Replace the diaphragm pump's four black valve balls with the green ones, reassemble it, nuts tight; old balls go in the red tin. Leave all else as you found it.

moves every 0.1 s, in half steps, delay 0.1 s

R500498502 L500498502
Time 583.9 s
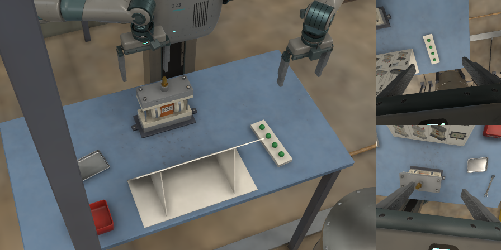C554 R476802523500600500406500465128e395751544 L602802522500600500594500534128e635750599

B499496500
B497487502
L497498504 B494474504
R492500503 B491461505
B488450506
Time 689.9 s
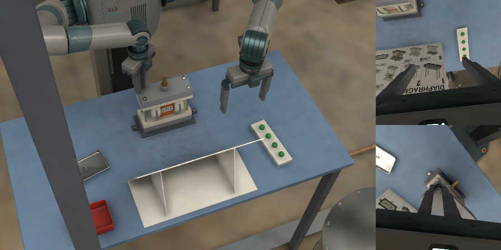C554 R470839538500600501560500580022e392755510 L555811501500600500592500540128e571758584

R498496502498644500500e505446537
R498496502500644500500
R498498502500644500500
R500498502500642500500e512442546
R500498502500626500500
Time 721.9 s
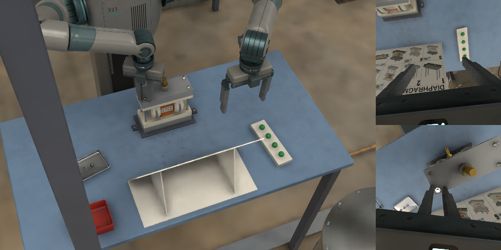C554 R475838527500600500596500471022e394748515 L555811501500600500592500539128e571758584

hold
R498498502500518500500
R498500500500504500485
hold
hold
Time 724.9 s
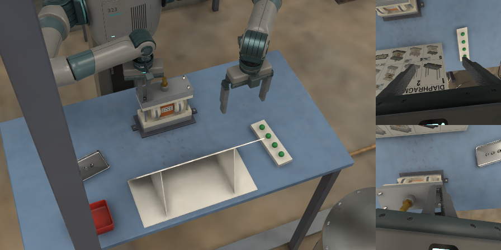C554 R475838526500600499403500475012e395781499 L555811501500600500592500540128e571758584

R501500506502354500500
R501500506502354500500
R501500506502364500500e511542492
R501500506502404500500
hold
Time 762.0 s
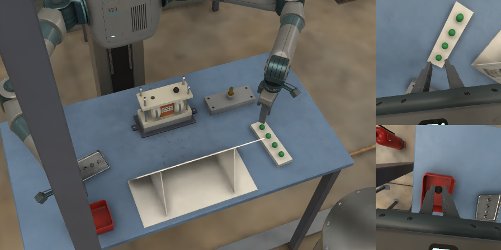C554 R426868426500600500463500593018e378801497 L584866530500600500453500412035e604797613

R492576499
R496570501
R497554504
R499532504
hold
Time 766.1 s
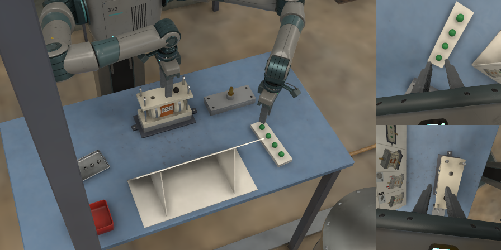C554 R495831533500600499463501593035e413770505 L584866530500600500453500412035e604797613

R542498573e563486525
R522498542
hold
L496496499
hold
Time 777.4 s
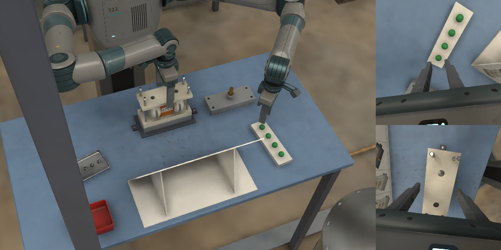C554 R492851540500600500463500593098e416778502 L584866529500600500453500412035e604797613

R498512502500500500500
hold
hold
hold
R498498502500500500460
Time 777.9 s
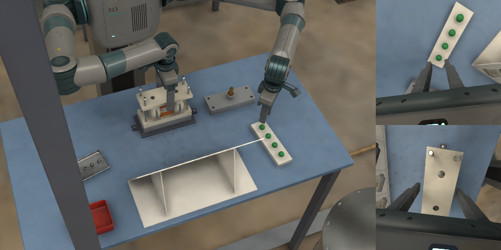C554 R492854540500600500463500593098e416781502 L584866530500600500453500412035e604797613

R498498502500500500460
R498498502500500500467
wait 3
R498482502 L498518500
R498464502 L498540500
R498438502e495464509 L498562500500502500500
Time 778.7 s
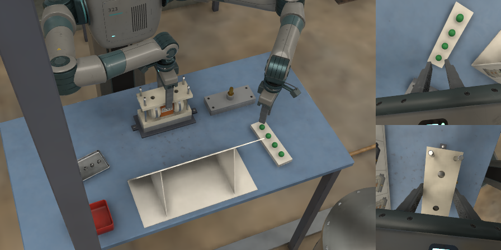C554 R492854540500600500463500593075e416781502 L584866530500600500453500412035e604797613

R498414502e494448515 L496570501
R498398502 L496562501
R498384502 L496550501
R498380502 L498530502
R498382502 L498514502
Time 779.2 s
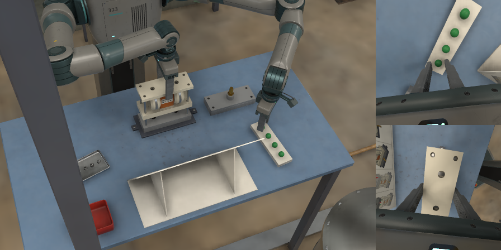C554 R492839540499600500463499593075e415772505 L584879529500600500452500412035e604803612

R498384502
R498388502
R497396504
R493408503
R476428497
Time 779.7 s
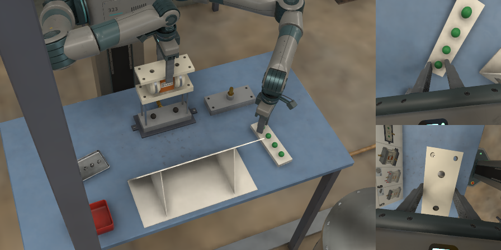C554 R492816540499600500463499593075e414761509 L584881529500600500452500412035e604804612

R451444491e453480503
R418464482e422492493
R390478476e397504485
R371486471e379514483
R363490470e368520487
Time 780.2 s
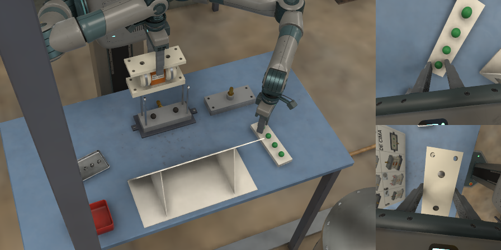C554 R482807537500600500463500593075e403757510 L584881529500600500452500412035e604804612

R361492470e364524493
R359494470e363530499
R359500472e360532506
R363510472e356526520
R382544475e372536518
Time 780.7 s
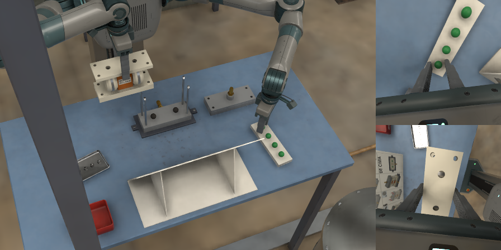C554 R454806531500600500463500593075e375761508 L584881529500600500452500412035e604804612

R406578480e396552509
R433608488e424568497
R453624491e443576490
R464628495e457578488
R468630497e463578489
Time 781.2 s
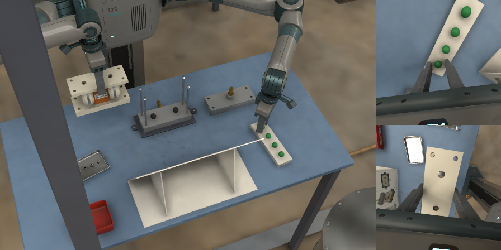C554 R435826526500600499463501593075e352775510 L584881529500600500452500412035e604804612

R470628498e467580489
R474626498e469576492
R480614501e481570491
R486598502e487560492
R493572503e493544493
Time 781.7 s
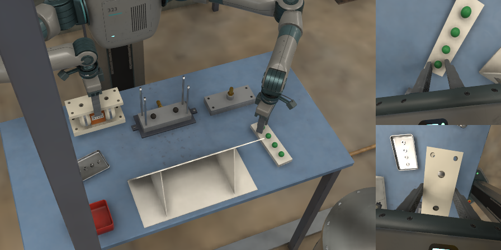C554 R430851525500600500463500593075e347788508 L584881529500600500452500412035e604804612

R495550503e499536494 L500498502500500500475
R497526504e501520496
Re500506498
R500498502
R500494502
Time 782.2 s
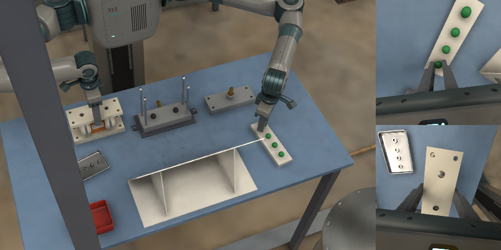C554 R429863525500600500463500593075e346795508 L584881529500600500452500412020e604804612

hold
hold
hold
R500500502500500500523
hold
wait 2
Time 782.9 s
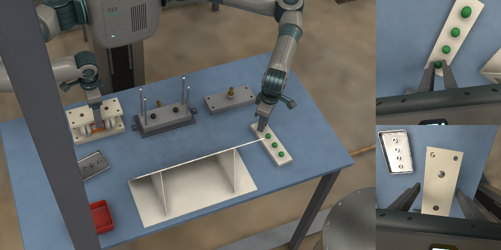C554 R429863525500600500463500593098e346795508 L584881529500600500452500412019e604804612

R498496502
R498472502
R502444502
R521418507500500502500
R545406512497500506500e567432483
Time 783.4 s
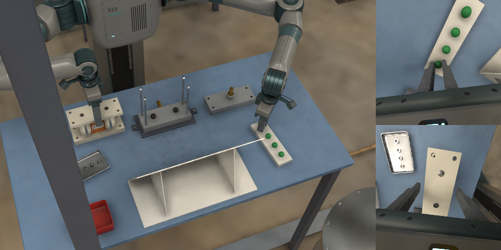C554 R429858525500600500463500593098e346793508 L584881529500600500452500412019e604804612

R574404517497500508500e607420475
R596410520497500510500e633416475
R612420524497500510500e649422477
R617428527497500510460e656428486
R621436529497500510460e658434494
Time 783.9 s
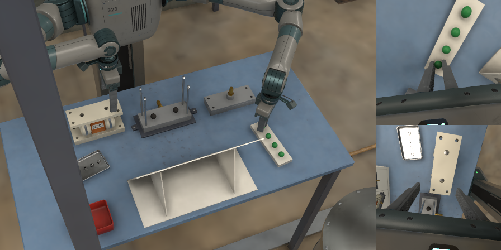C554 R446840528494600498463500593098e366778504 L584881529500600500452500412019e604804612

R623446530495500509460
R623462528495500509471
R621478527495500507500
R610490524497500506500
R590496521497500504500
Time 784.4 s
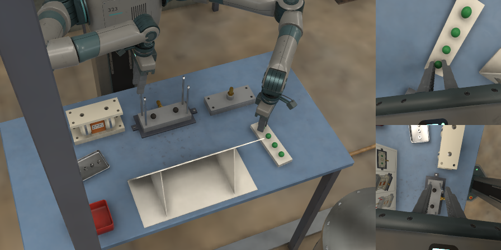C554 R471831533487599495463500593035e398766504 L584881529500600500452500412019e604804612

R557498514
R527498508
hold
hold
hold
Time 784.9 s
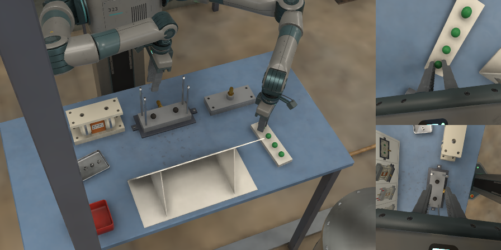C554 R481831536485599495463500593035e412765507 L584881529500600500452500412019e604804612

R498518500
R498542500e505520493
R496572499
R496592501
R496610501
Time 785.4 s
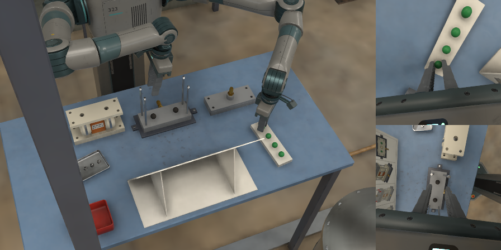C554 R481838535486599494463500593035e413767506 L584881529500600500452500412019e604804612

R498620502
R496624501
R498622502
R496610501
R498594502e514558490
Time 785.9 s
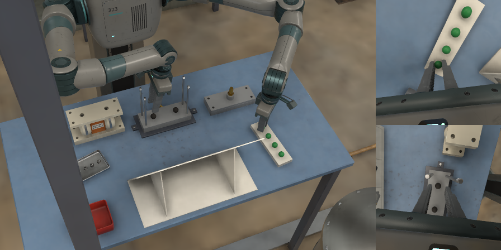C554 R481863535485599495464500593035e416782501 L584881529500600500452500412019e604804612

R498572502
R497552504
R497530504
hold
hold
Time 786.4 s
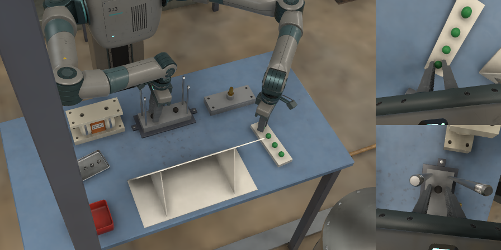C554 R481876536486599495464500593035e418791500 L584881529500600500452500412019e604804612

hold
R496498499500500500475
hold
hold
R498498502
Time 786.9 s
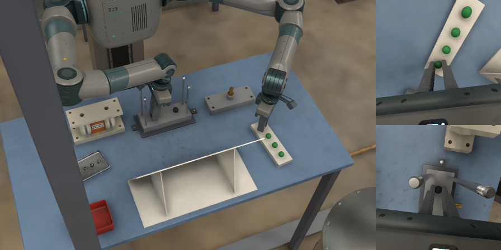C554 R481876535486599495463500593018e418791500 L584881529500600500452500412019e604804612

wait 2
R498470502 L493472503500496500500
R498440502 L484448502500492500500e497476495
R498402500 L459422504500486502500e495460495
R498378502 L430414506499480504500
R498362502 L406412507499476504500
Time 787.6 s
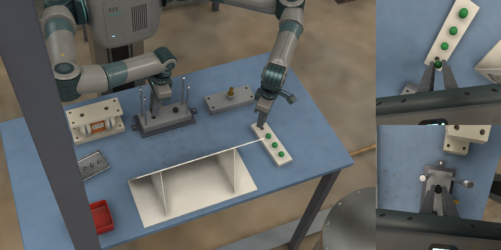C554 R481866535486599494463500593018e417787500 L581873529499600499457499410019e604801612

R498354502 L392414507499472506500
R494350497e482414526 L386416508499472506500
R487356490e474420525 L381416509499472506500
R465384461500500500500e444444512 L380416509501472506500
R441424431500500498500 L380416509501472506500
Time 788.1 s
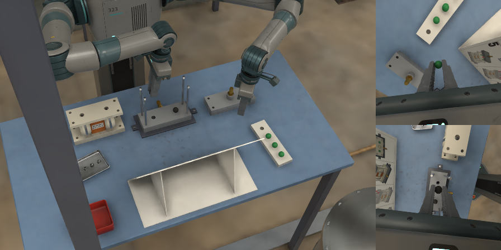C554 R480837534486599495463500593018e412769505 L560856531496600498475497403019e601792609

R421462402503500496500 L380416507501470506500
R411490386503500494500 L380418507501470506500e464442458
R412508380 L380418507501472506500
R416520381501498496500 L378422509501472506500
R420528381501498496500 L373430510501472508500
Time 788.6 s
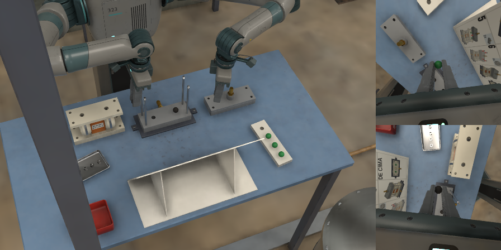C554 R465831514489599497463499593018e391770503 L536839532493600497496497400019e595781601

R425534378501498496500e412548493 L371442512501472508500
R429538375501500496500 L365458511501472508500
R436538372499500496500 L361476510501472506500e438458441
R442538368499500494500 L357490510501472506500e432462438
R448538367499500494500 L357498510501470506500e426464437
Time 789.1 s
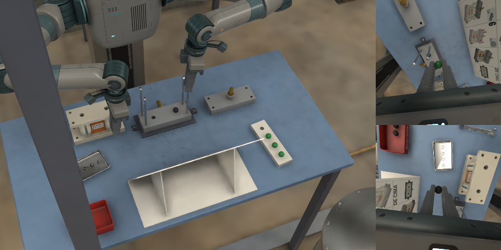C554 R451838488492600498463499593018e374780501 L509830533490599496516497401019e584771590

R454538366501500494500 L359504512501470508500e424470437
R461536363 L367518511503472508500e426480437
R467536362499500496500 L398552510503478508500e445506444
R471536361499500496500 L434590507501484506500e469534451
R477540361499498496500 L469620506e492560460
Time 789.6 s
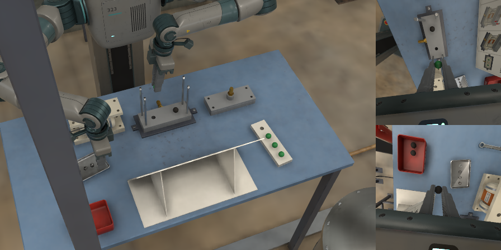C554 R442846460496600500463499593018e370788500 L483835535487599495534500406019e569764577

R483542362499498496500 L491634505e501574464
R486556373499500496500 L499636504e507578469
R490566389497500495500 L501632504
R493580424497500495500 L501620504
R498578459 L499602504
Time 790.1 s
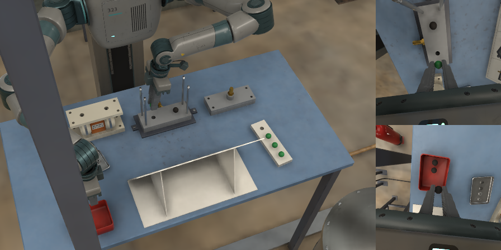C554 R438858434499600501462498593018e380795497 L480862535485599494537500407019e567777570

R502556486 L499578504
L499556504
L501532504
R501500504 L501514504500500500515
L502504502
